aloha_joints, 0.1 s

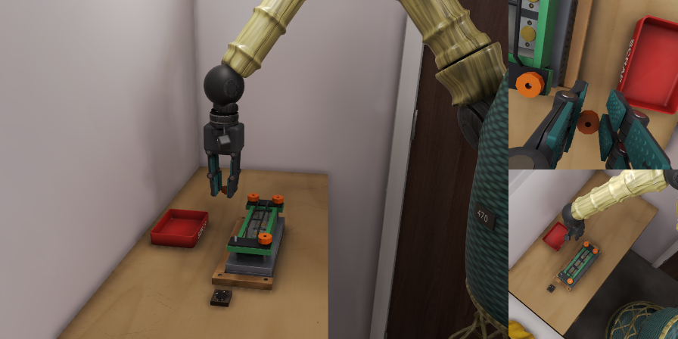R joints 151 20 6 118 -34 -39 -51, 648 -289 984, 1 0 -100, 96 -27 1, 25. Torso joints 608. Camera 631 663 1364, -5 -94 -34, -100 5 1
[2.644, 0.350, 0.105, 2.052, -0.601, -0.675, -0.884, 0.22, 0.608]

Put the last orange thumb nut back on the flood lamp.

[2.653, 0.325, 0.186, 2.073, -0.595, -0.697, -0.916, 0.15, 0.608]
